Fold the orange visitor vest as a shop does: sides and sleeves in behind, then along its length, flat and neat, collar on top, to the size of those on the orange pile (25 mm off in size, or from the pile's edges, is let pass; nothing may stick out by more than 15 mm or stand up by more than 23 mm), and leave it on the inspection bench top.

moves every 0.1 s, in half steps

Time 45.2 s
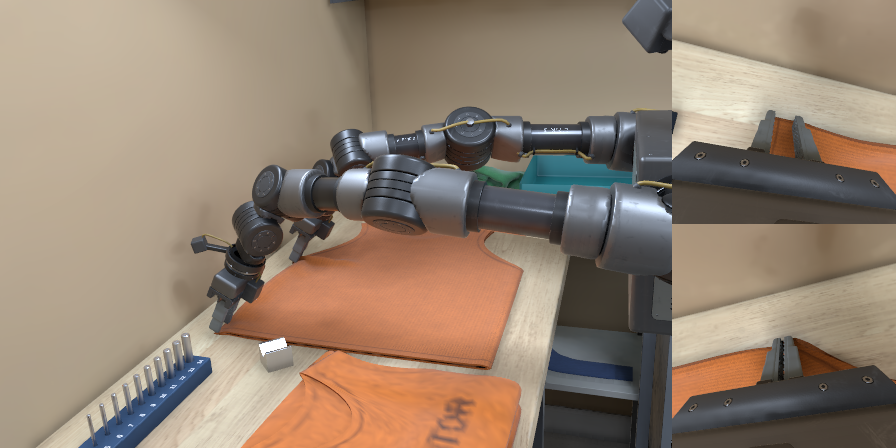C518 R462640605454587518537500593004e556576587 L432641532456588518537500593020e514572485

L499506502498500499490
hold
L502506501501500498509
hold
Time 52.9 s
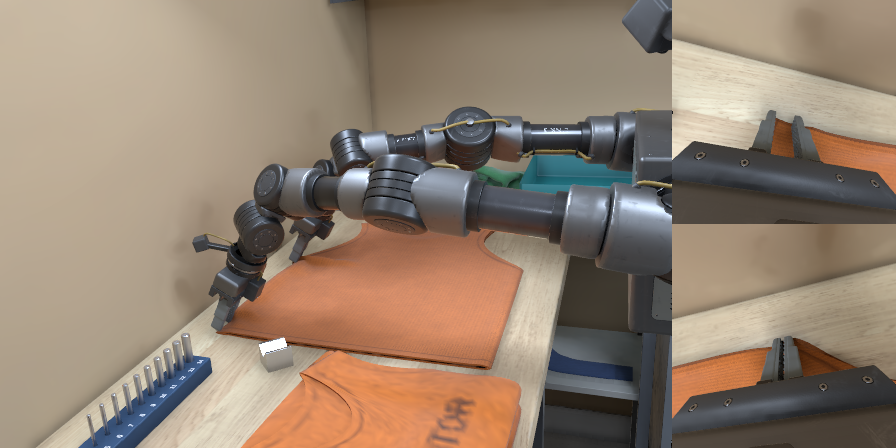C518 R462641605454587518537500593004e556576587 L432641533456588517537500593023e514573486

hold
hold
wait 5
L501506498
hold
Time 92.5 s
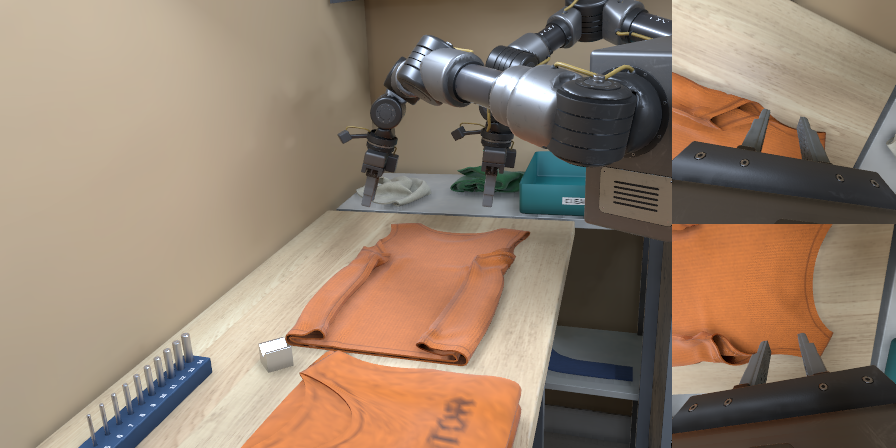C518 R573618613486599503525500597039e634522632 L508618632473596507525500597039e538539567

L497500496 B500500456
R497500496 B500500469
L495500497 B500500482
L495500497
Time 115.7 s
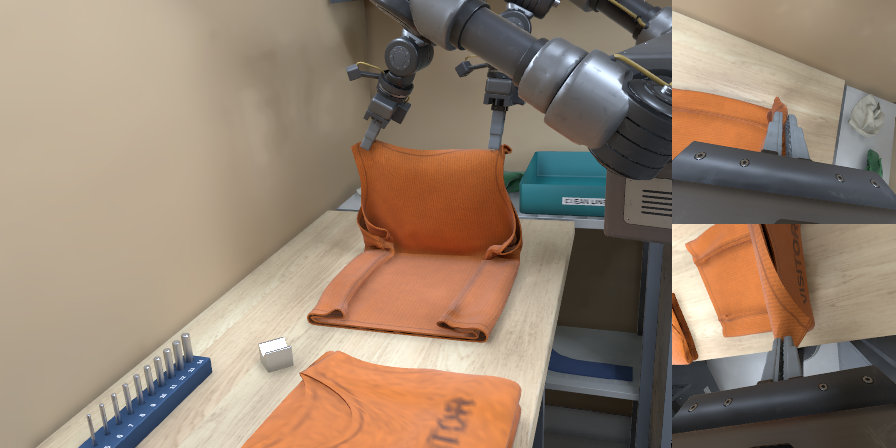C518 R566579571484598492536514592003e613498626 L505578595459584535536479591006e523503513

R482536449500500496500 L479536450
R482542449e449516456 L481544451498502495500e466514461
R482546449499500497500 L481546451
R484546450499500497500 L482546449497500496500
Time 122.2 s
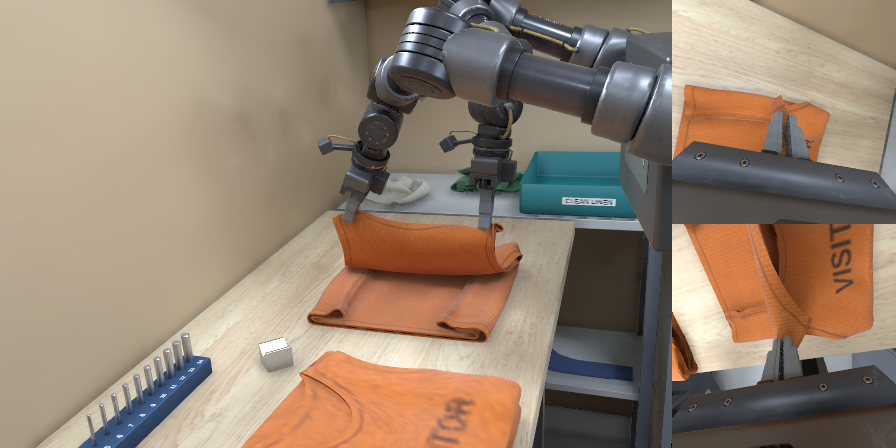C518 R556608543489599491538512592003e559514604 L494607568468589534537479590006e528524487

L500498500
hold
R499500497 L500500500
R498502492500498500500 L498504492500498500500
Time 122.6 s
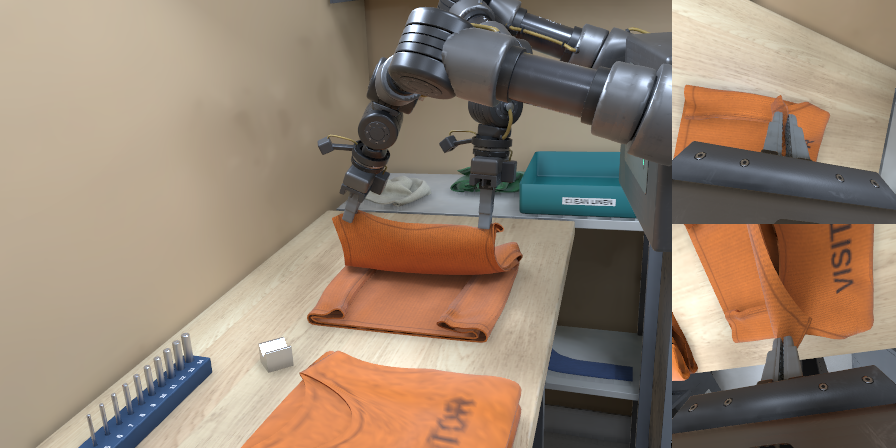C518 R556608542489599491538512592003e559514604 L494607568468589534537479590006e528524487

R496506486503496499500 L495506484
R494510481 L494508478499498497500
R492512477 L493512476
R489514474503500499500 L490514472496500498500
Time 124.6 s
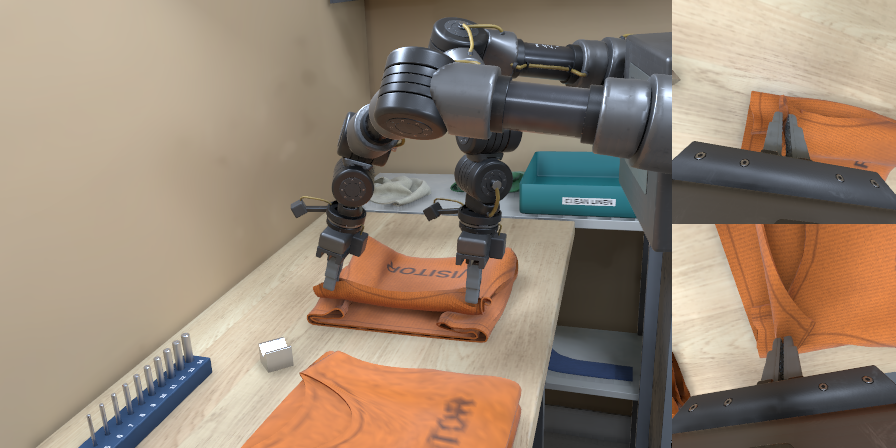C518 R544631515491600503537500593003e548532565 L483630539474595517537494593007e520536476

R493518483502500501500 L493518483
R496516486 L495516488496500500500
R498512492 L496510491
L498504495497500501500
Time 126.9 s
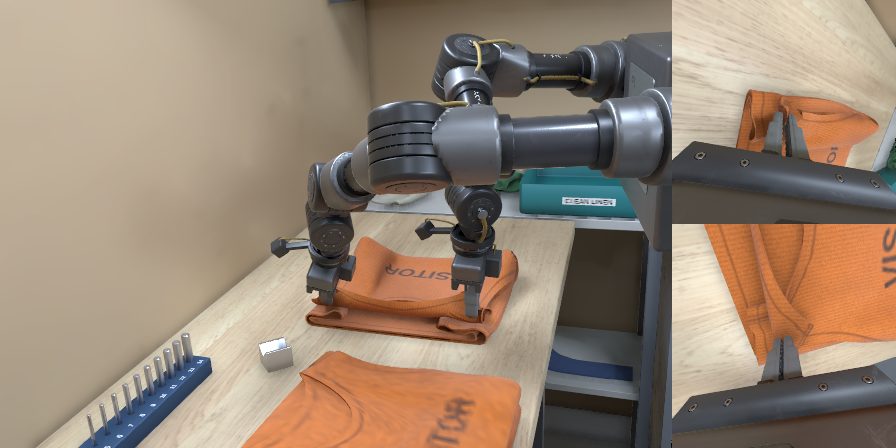C518 R544635513503597522536478591002e549539551 L482634537493583555532450581006e514549449

Re498534495 L501502503529502488500
R502502505504500497500 L501500503524500490500
R503502504503500499510 L502502501520500493505
R501500503501502498509 L500498500
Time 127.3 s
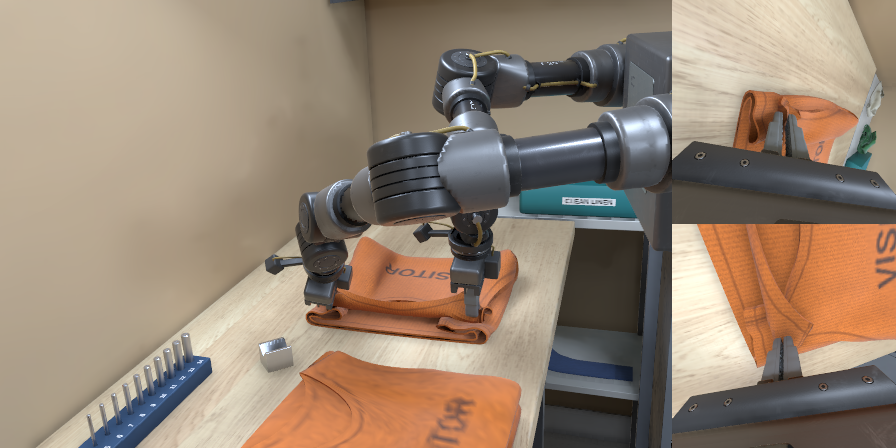C518 R544635513505597525535474590002e549544550 L482634537499574568528435571010e515556442

R500500500500502500518 L501498498505500498510
R499500497497500501500 L500494500
R498500495496500503515e501492498 L499496497501500498506
R497500489492500502500e500488504 L498494492
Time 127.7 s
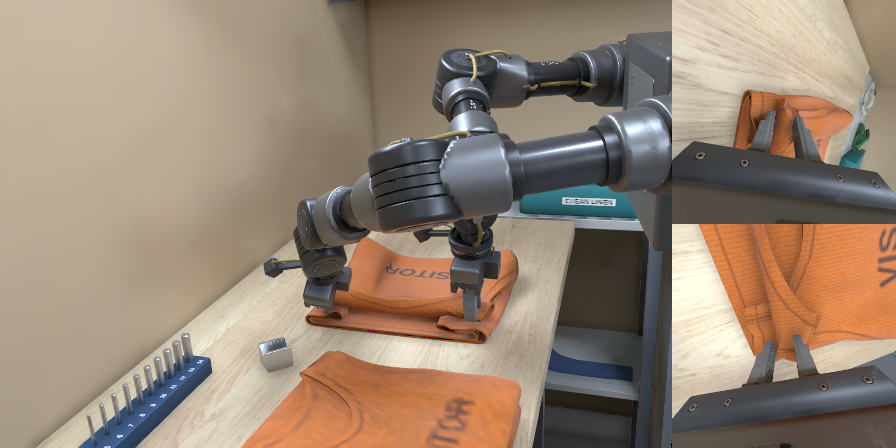C518 R544635513505597524536476590026e549543550 L482634537500572570527433569026e515556440

R493498483488500505500e500484509 L497492489500500500503
R490498476483500507500e499488515 L495490484
R488494471482500508500e499482515 L491484479
R488488468480500507500e500478513 L489480474496500503500
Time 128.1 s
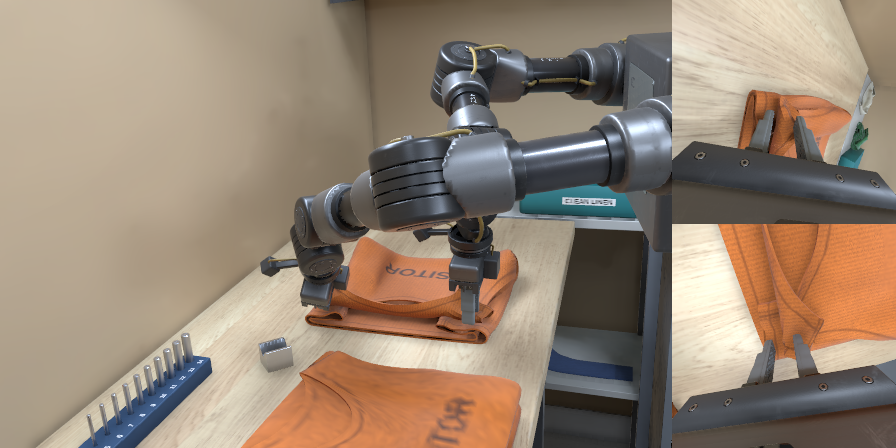C518 R542635509501599515537486592026e549540552 L481632534500572570527433569029e515555438

R488480468480500507503e499474518 L489474474492500502500
R489466474482500508500 L493464476487500507500
R491452484485500510500 L493456480484498509500
R493436496487500511500 L497446489478496515500
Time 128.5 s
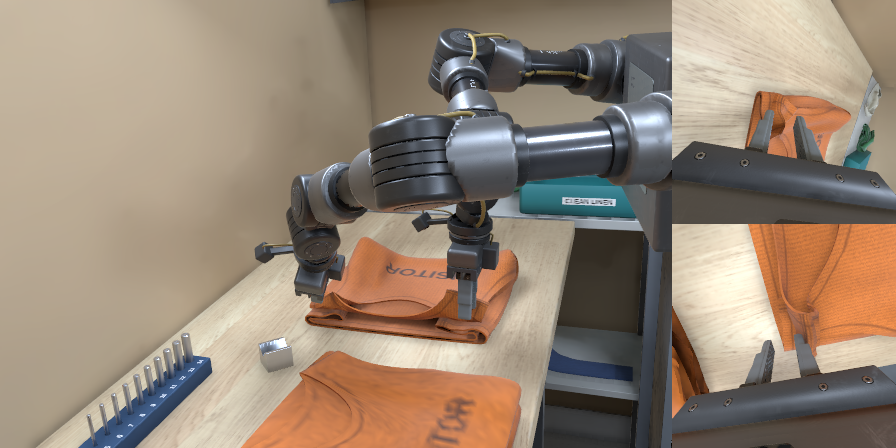C518 R540629503495600504537498593029e549534556 L479626529496577564530439574029e515547436

R495428509491498513500 L501440498474494518500
R497426523494500515500e510436537 L505436512472494521500
R497432535501500514500e520418527 L509440521473494524500
R500442543504500514500e523424521 L512448532473494524500
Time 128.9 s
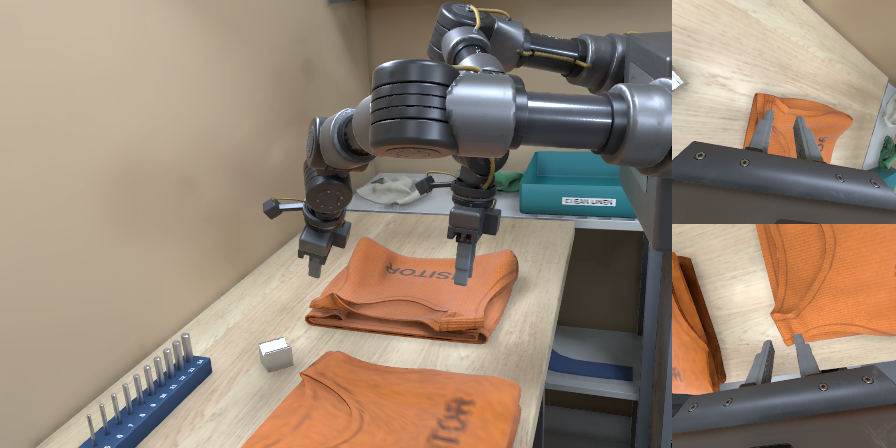C518 R539615507486599499537506593029e550522563 L480614530483585550534457584029e516533442

R502452547506500515500 L515458535473494524500e516432579
R505466546506500515500 L514470537475496525500e519442587
R504478543507500513500 L513480534478496524500
R504490527 L510488524484498516500
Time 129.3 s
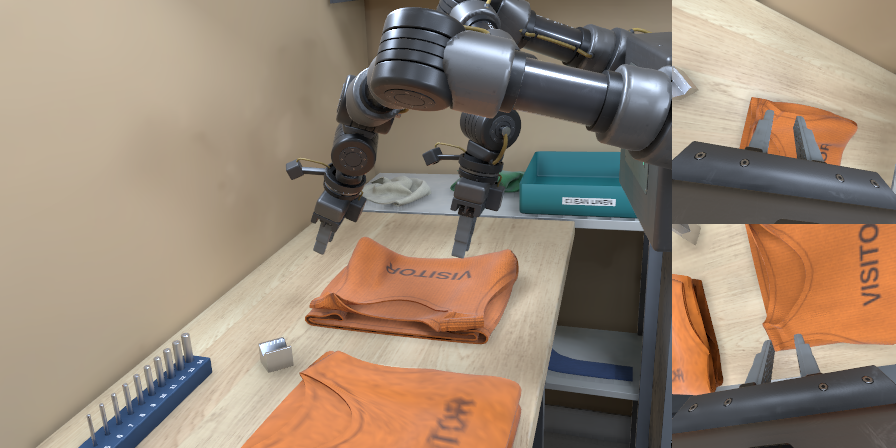C518 R540608516476597503536505593029e554513567 L482607537467588535536478590029e519522458

hold
hold
hold
hold
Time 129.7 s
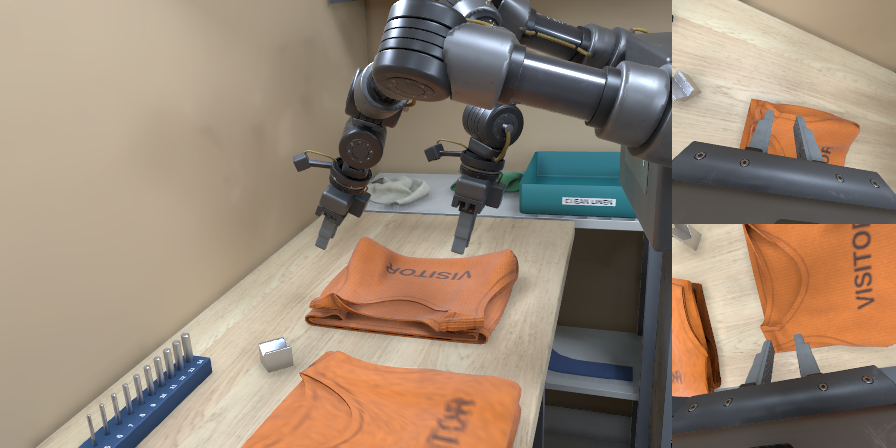C518 R540607517475597504536505593029e554512568 L483607538464588532537482591029e520520461

R501500503
R503500504499500502500
R502500505 L503500504
hold
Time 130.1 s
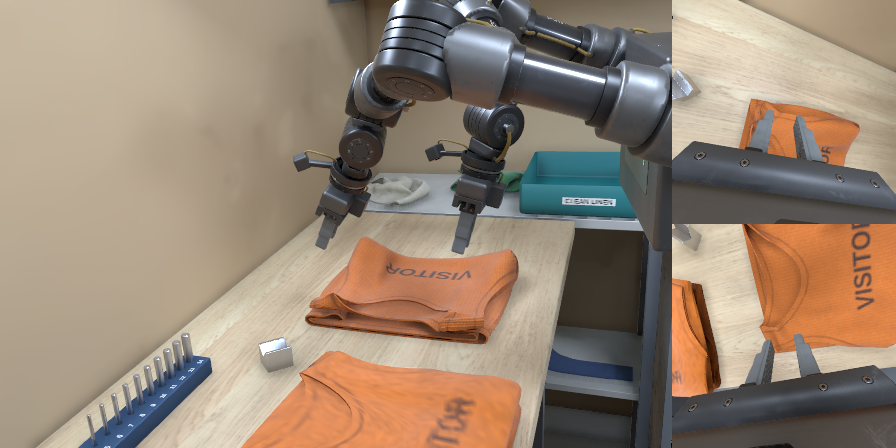C518 R540607517475597504536506593029e554512568 L483607538464588532537482591029e520520461

L502502501
hold
L502500501
hold
B500500496
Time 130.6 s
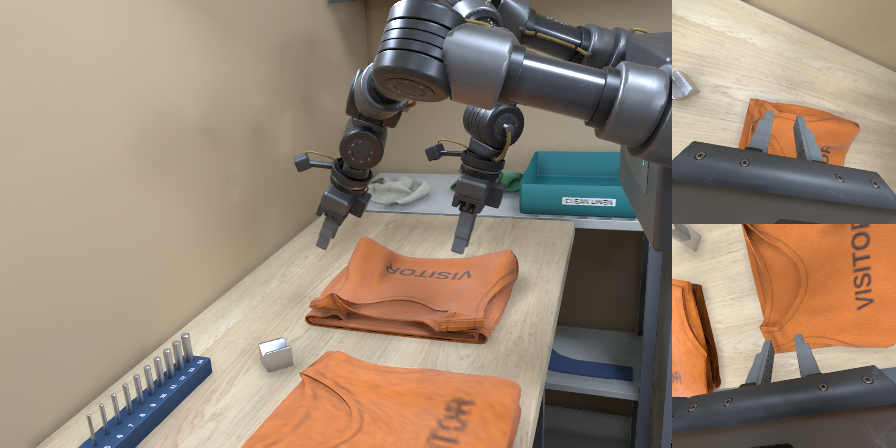C518 R540607518475597504536506593029e554512568 L483607539464588532537482591029e520520461

B500500483
B500500465
R502500505 L502500505 B500500448
B500500437
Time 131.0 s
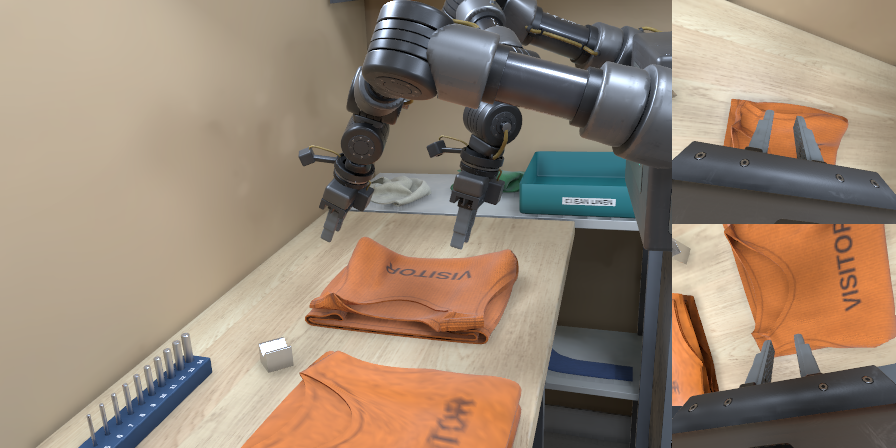C518 R541607526475597506544505590029e559512575 L486607551467587535544481588029e517520471

L502500508 B500500431
B500500432
R501498498 B500500438
B500500450
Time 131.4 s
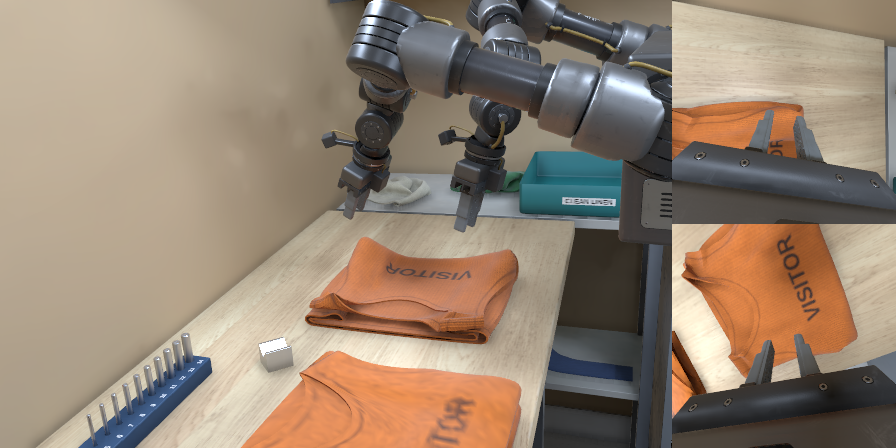C518 R547607545477597511560506580029e574512590 L498607581474588540560482578029e513521496

B500500466
R499500497 L499500497 B500500485
R498500495 L497500494
hold
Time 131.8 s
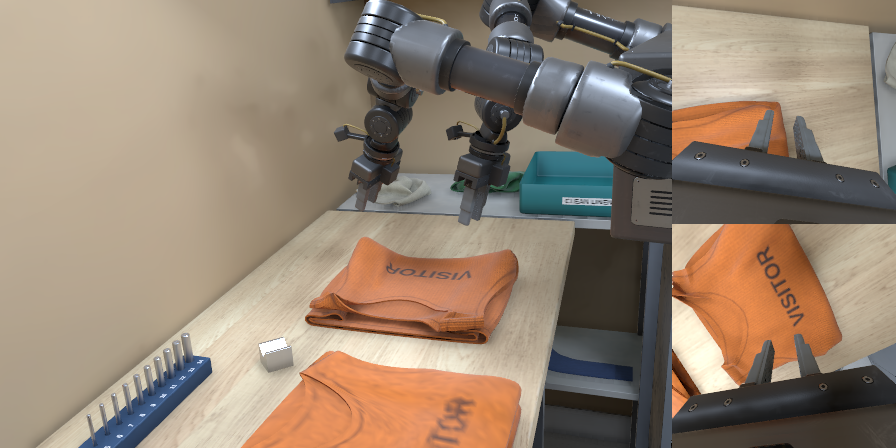C518 R550607551477597512565506576029e580512594 L503607590476588542565482574029e513520504

hold
hold
hold
R510508503499496497500 L498508499495496497500
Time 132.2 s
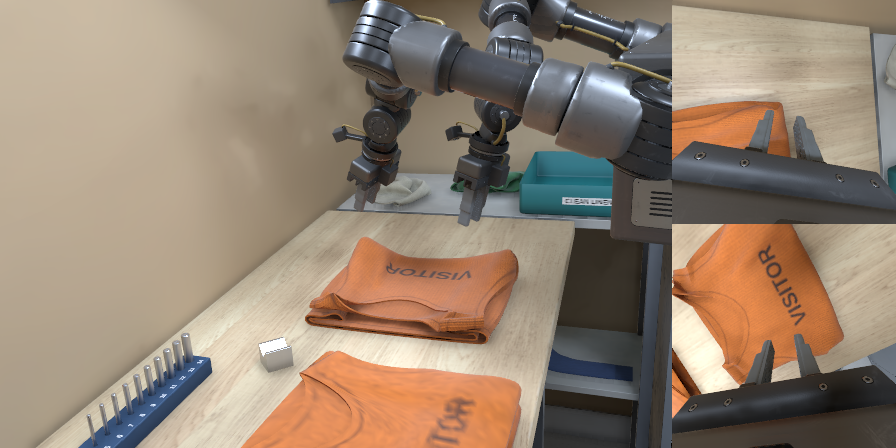C518 R550607550477597512565506576029e579512594 L503607589476588542565482574029e512521504

R518516505498490492503 L496516495489492492503
R526522507497486489500 L493524492483488489500
R528524511495484488505 L493526492482486488505
R535528512495482488500 L493530492480484487500
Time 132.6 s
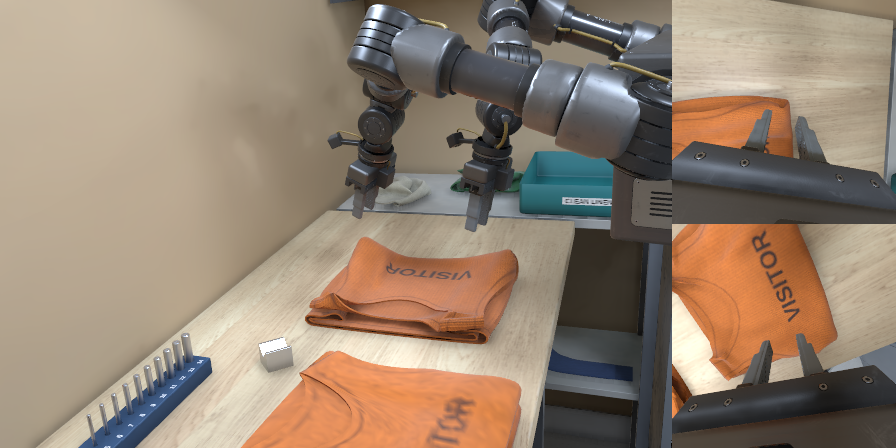C518 R554611551482598509558503581034e579515598 L502611587480592532558485580034e514523508

R537530511494482485500 L493530492479482484500
R535530510494480485500 L494530490479482484500
R535532510495480484504 L492530489479482484504
R533530511496482486500 L492530489478484486500
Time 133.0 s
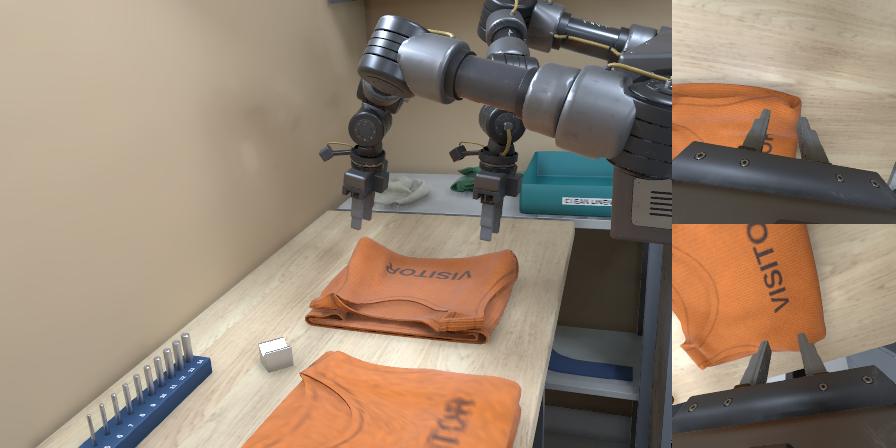C518 R561617554491600503548501588038e580520604 L500617586487598517547491588038e518527516

R534528509496484486500 L494528490480486487500
R529522509497484489500 L495522493482488488500
R526520507497486489500 L497520494485488490500
R514516503 L497516496
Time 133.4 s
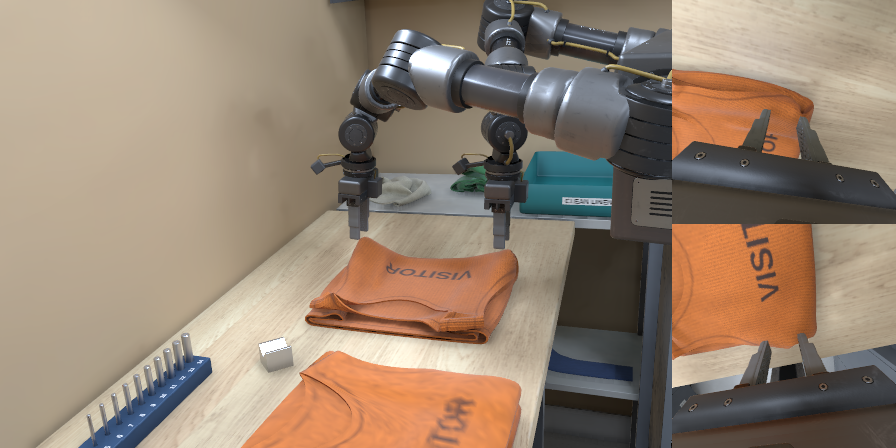C518 R567622555499600500538500593038e580525608 L499622584495600503538499592038e524534526

R505514503 L499514497
R500514500 L501514498
R500516500 L500514500
R500518500 L502518501
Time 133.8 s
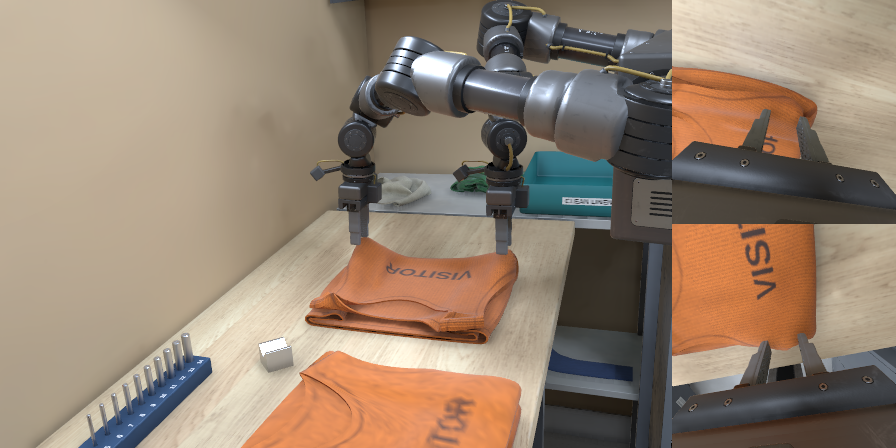C518 R567625556500600500537500593038e580527609 L499625584495600502537500593038e525536527

R501520503 L501520503
R501522503 L502522501
R502524501 L499522502
R500524500 L500524500
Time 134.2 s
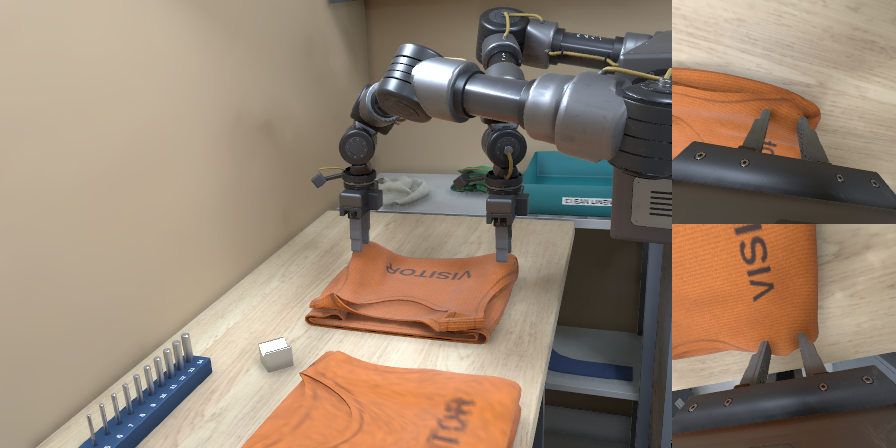C518 R568629556500600500537500593038e579531609 L499629584495600502537500593038e525539527

R500524500 L500524500
R502524501 L500524500
R502524501 L499524502
R499522502 L501524503e506526506
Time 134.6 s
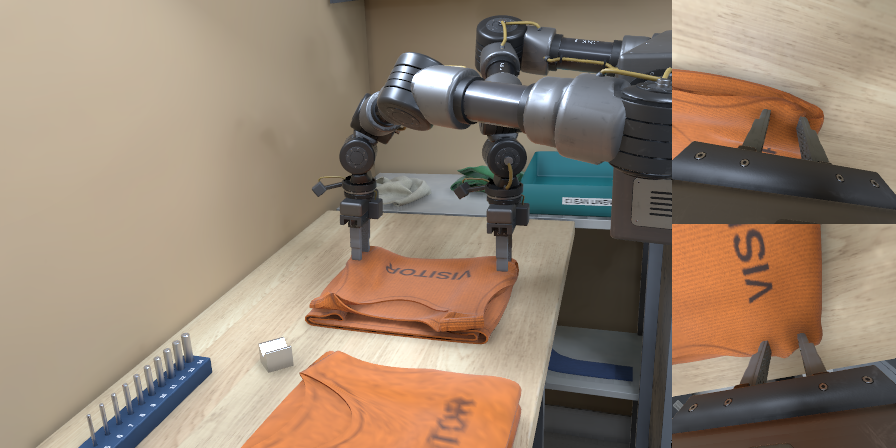C518 R568634556500600500537500593038e578535609 L499633584495600502537500593038e525543528

R499522502 L502522501e505526507
R499520502 L502520501e504520502
R501520503 L502520501
R502520501 L502520501
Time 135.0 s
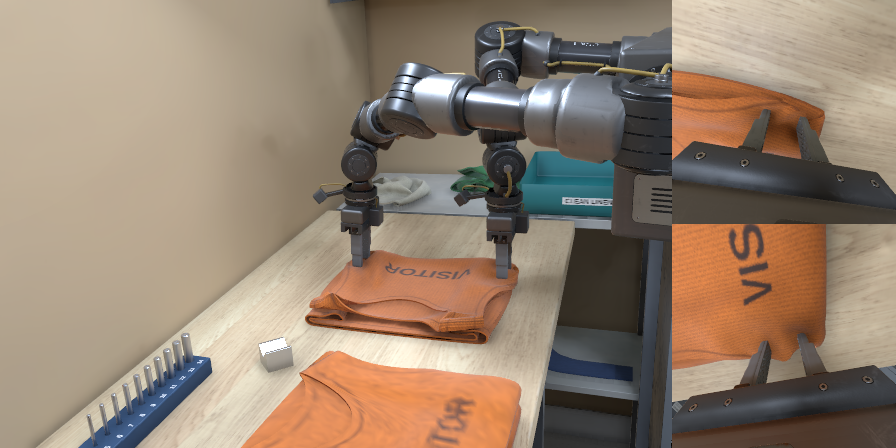C518 R568637556500600500537500593038e577538608 L499637585495600502537500593038e526547529

R501514503 L499514502498500499500
R501516503
hold
hold
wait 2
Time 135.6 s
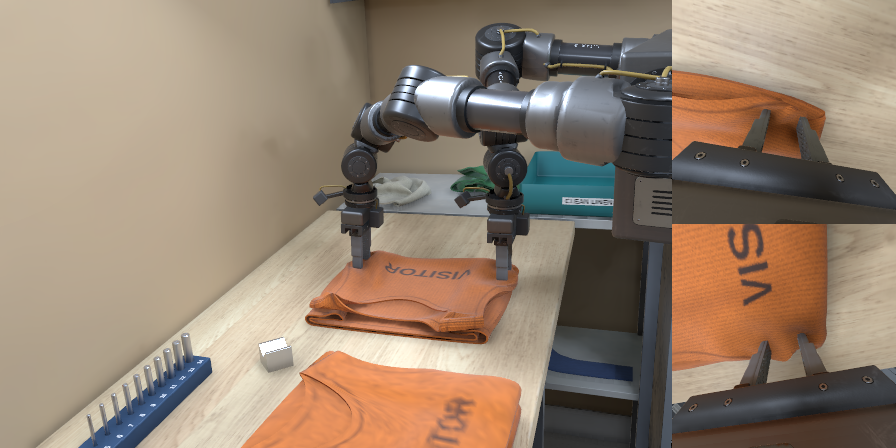C518 R568638556499600500537500593038e577538608 L499638585495600502537500593038e527547530

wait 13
R501504503 L502504501
R501496503500500500500e501488498 L502496501
R501488503 L499488502500500500500
R501482503 L499482502
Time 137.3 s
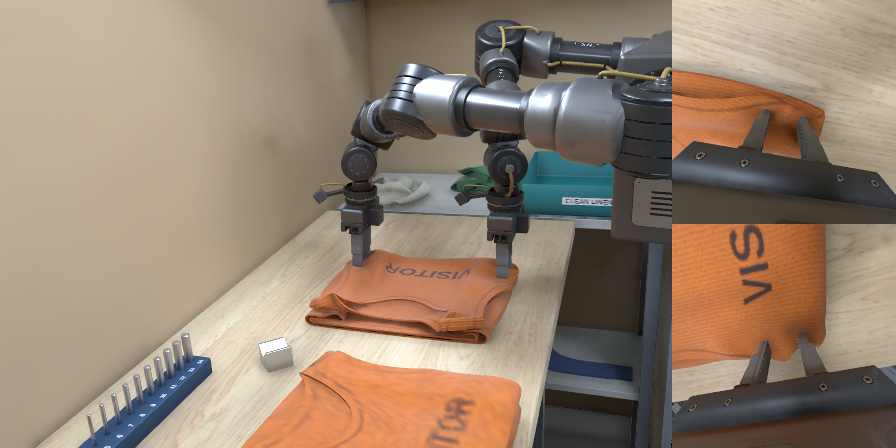C518 R568636556499600501537500593038e577536608 L499636585495600502537500593038e526546529

R501476503499500502500 L500476500501500503500
R501474503 L502474501
R500472500501500503500 L500472500
R500474500 L500472500
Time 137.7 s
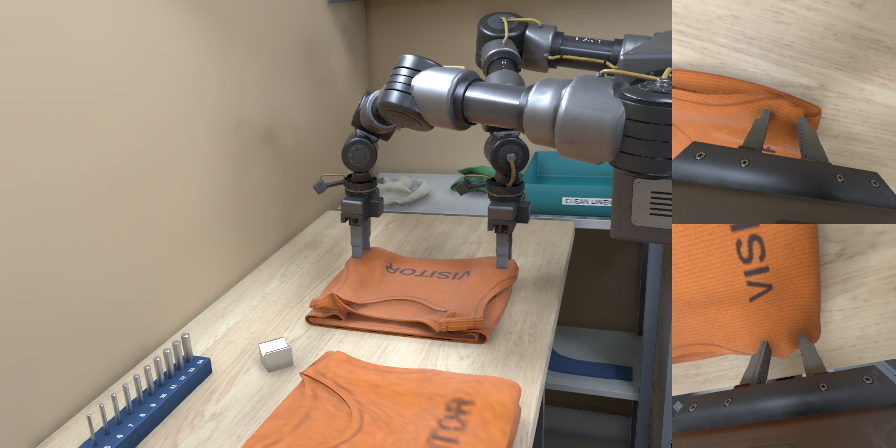C518 R568631557498600500537500593038e578532609 L499631585494600502537500593038e525542528

R501476498501500503500 L501476498
R500478500501500503500 L501476498
R496476498503500506500 L501476494503500504500
R492474498505500512500 L499474488502500508500
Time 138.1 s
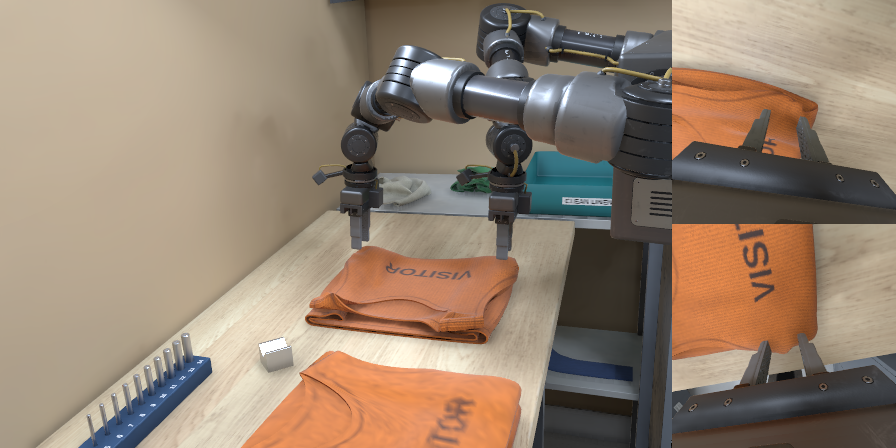C518 R567627557496600501537500593038e579528608 L499627585493600503537500593038e524538527

R487470495507500517500 L497470480504500509500
R484466496507500520500 L496466478504500509500
R484464496509500521500 L499464477504500509500
R485464499509500521500 L499462477503500511500
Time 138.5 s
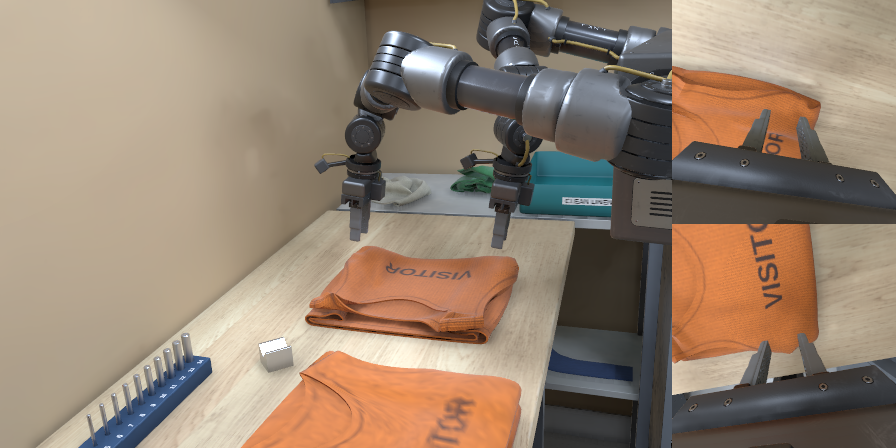C518 R565620556483598506537500593038e579521604 L499620581487599506537500593038e520532520

R485464499508500523500 L499462477503500511500
R486464497508500523500 L499464477503500511500
R486466497507500520500 L500468479504500509500
R488470498508500515500 L501472482502500508500
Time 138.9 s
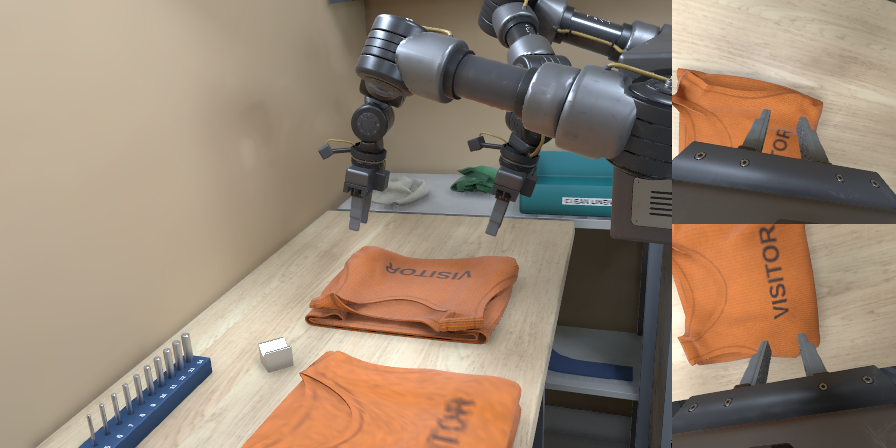C518 R562613556469594512537500593038e580514597 L499613576480598508537500593038e517525513

R494482499504500509500 L499482488
hold
L499500502500500500500
hold
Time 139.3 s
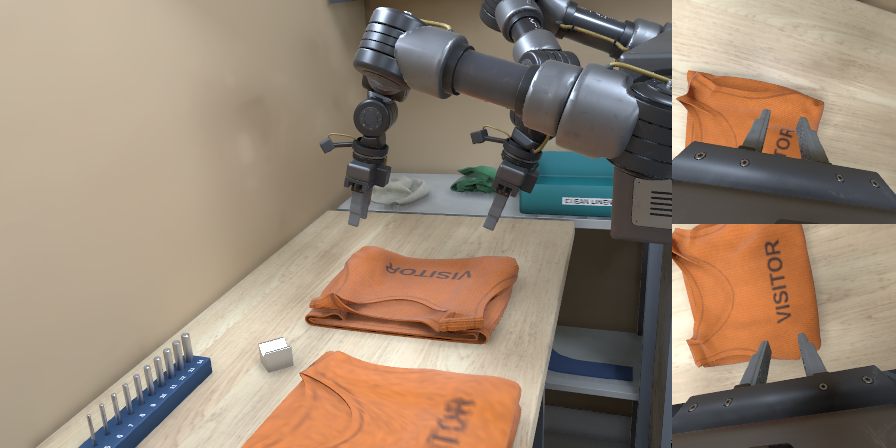C518 R561611555465593514537500593038e580512595 L498611575477597509537500593038e516523511

hold
hold
hold
R497500496 L499500497
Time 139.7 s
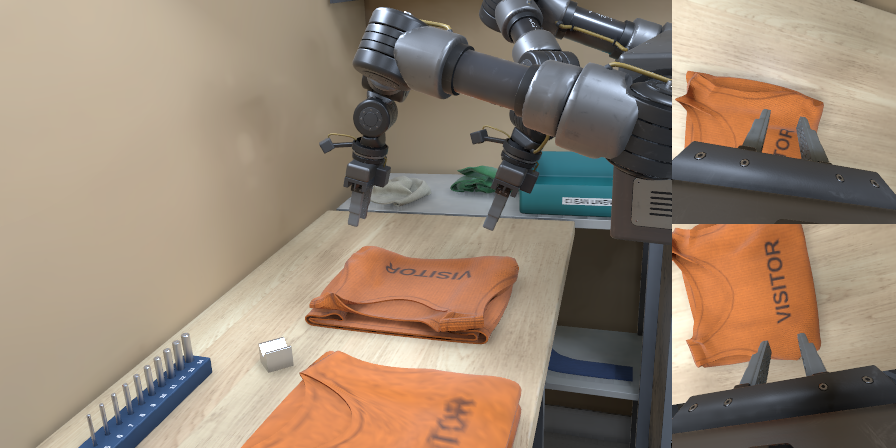C518 R561611555465593514537500593038e580512595 L498611575477597509537500593038e516523511

L499500497
hold
hold
hold
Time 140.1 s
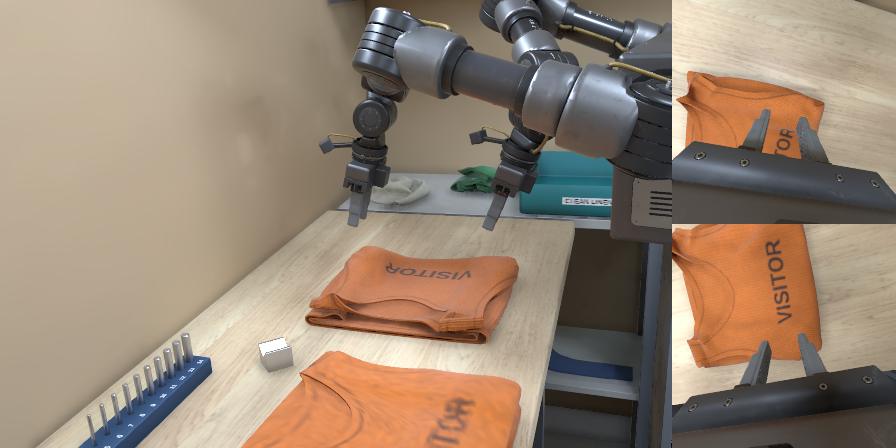C518 R560611555465593514537500593038e580512595 L498611574477597509537500593038e516523511

hold
R504508497498500495500e500502500 L505508503499500497500
R508516493496500491500 L511516506498500495500
R510524490494500485500 L517526511498500492500
R513528489493500483500 L517528514496500491500
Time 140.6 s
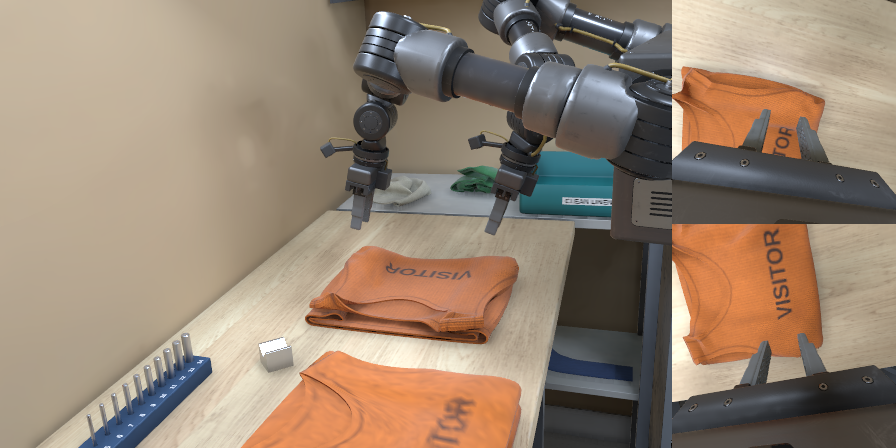C518 R562613554470595512537500593038e579514596 L500613575480598508537500593038e516525513

R514532487493500480500 L519530515496500491500
R517532486491500479500 L520532513496500491500
R515532485491500479500 L522532514497500489500
R515532485493500480500 L520532513497500489500
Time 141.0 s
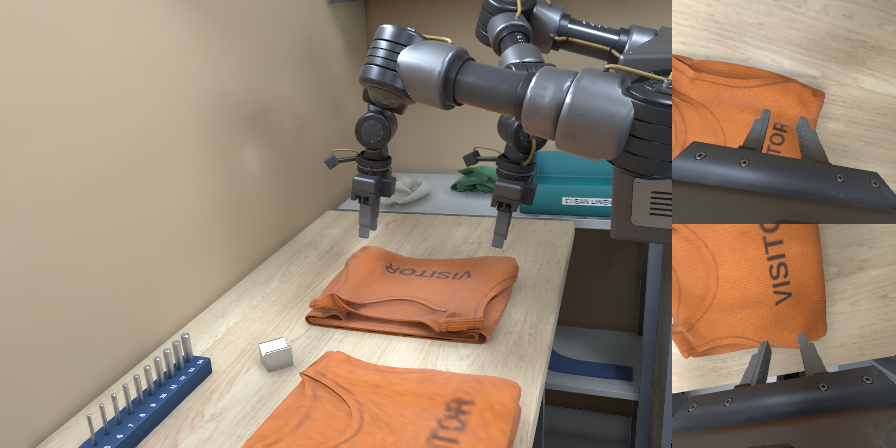C518 R564620551484598506537500593038e578521599 L504620578487599505537500593038e518530517

R514530487493500480500 L520530513496500491500
R514528487492500482500 L518528512496500491500
R513524489493500483500 L518526512498500492500
R510522490494500485500 L515522510497500494500
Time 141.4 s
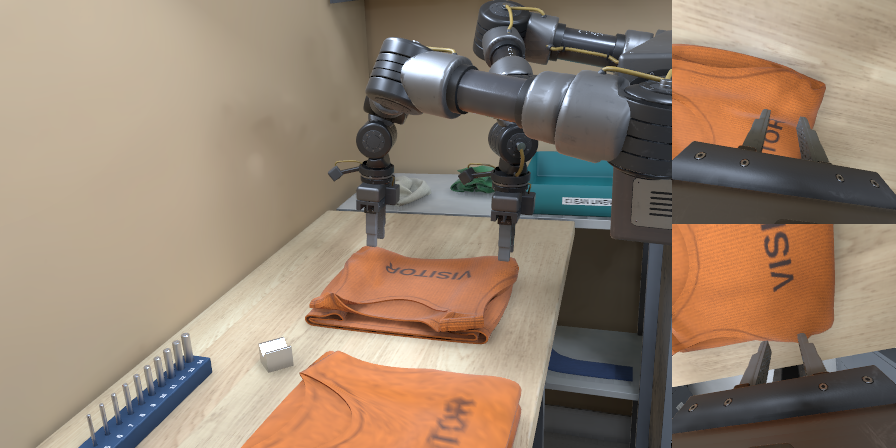C518 R567625549496600501537500593038e576527601 L508625581493600503537500593038e521535522

R507520492 L509518505
R502520496 L504518502
R502522501 L500522500
R500526500 L500528500
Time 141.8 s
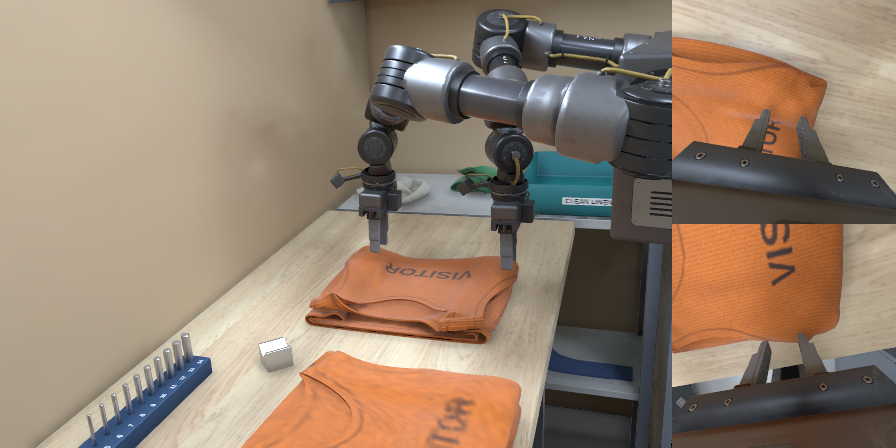C518 R568629548500600500537500593038e575531601 L509629582495600501537501593038e522538524

R500530500 L500532500
R500534500 L500534500
R500532500 L500532500
R501530498 L500530500
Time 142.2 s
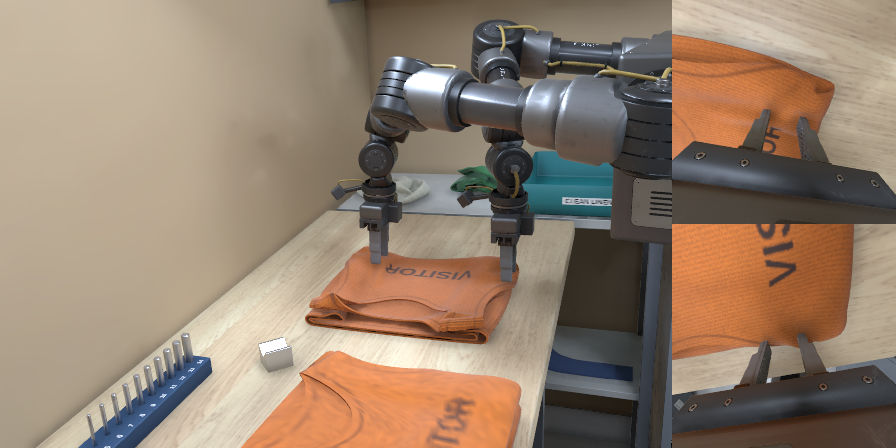C518 R568636548500600500537500593038e574536601 L509636582495600501537501593038e522543524

R500526500 L500524500
R500522500 L500522500
R502516501
L500514500
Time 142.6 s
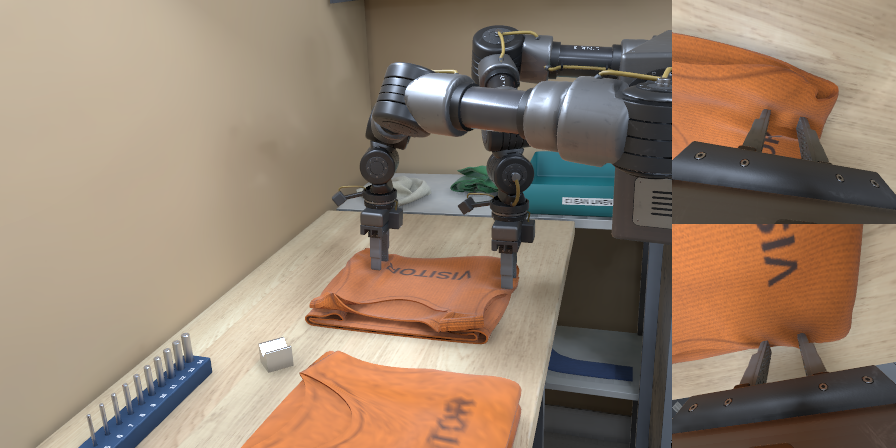C518 R568638548499600501537500593038e574539600 L509638582494600502537500593038e522545525

L500512500499500497500
hold
hold
hold
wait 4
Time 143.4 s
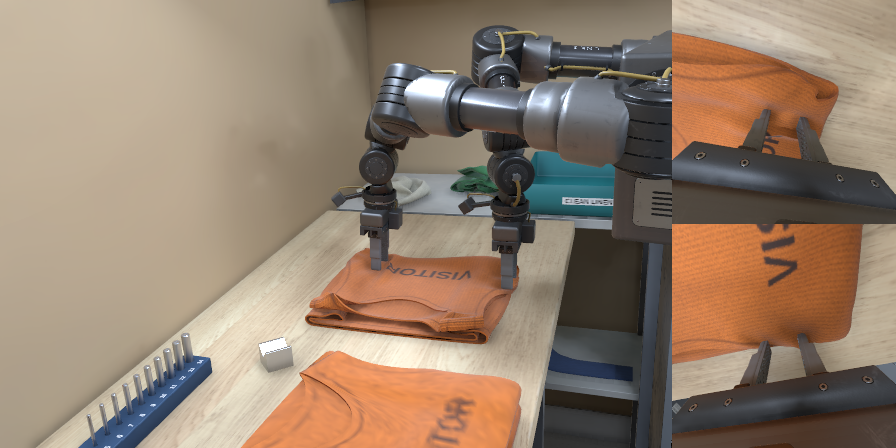C518 R568638548499600501537499593038e574539600 L509638582495600503537499593038e521545524

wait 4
R499500502 L500502500
R499490502e504486505 L500490500e503484504
R499480502 L500480500
R499472502 L500472500
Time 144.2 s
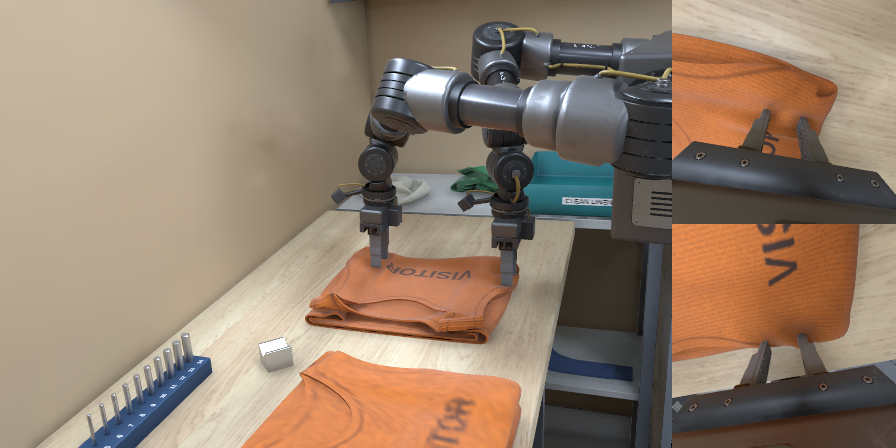C518 R568636548500600500537500593038e574536600 L509636582495600502537500593038e522542524

R500466500 L500466500
R502464501 L500464500
R501468498 L500466500
R500472500 L501472498
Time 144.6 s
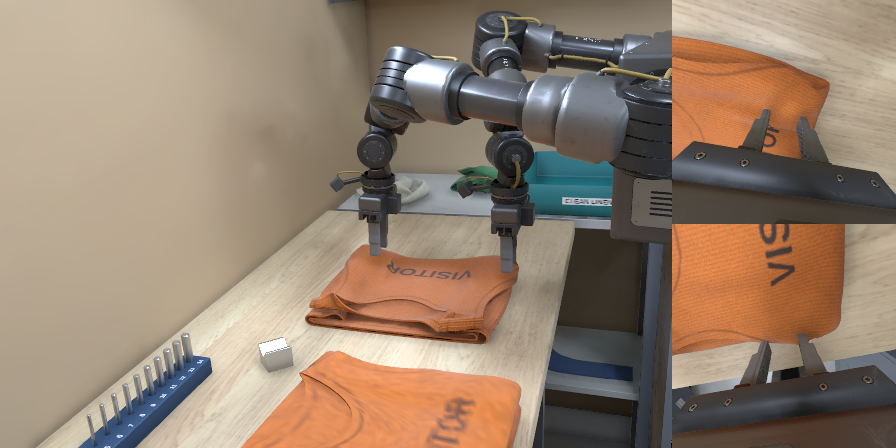C518 R568630548500600500537500593038e575531601 L509629582495600502537500593038e522538523

R500482500 L501484498
hold
hold
hold
hold
